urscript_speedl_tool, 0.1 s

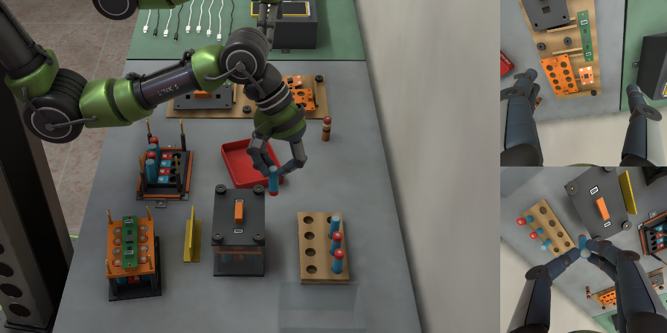R 42 806 850, -6 100 3, -91 -6 41, 8, tips 0 -13 144, 12 11 146, -12 12 146. L 50 830 1365, 0 100 0, 27 0 96, 126, tips 0 75 145, 12 -74 147, -12 -74 147. Base. Camera 1004, 0 69 73, 100 0 0

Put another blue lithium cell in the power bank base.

speedl(in_tool([-0.061, 0.260, 0.013, 0.00, 0.00, 0.00]), a=5) # right
rq_move(255) # right
set_thumb([0.000, 0.000, 0.000]) # right
set_index([0.000, 0.000, 0.000]) # right
set_middle([0.000, 0.000, 0.000]) # right
speedl(in_tool([0.000, 0.000, 0.000, 0.00, 0.00, 0.00]), a=5) # left
rq_move(0) # left
set_thumb([0.000, 0.000, 0.000]) # left
set_index([0.000, 0.000, 0.000]) # left
set_middle([0.000, 0.000, 0.000]) # left
set_base([0.000, 0.000, 0.00])
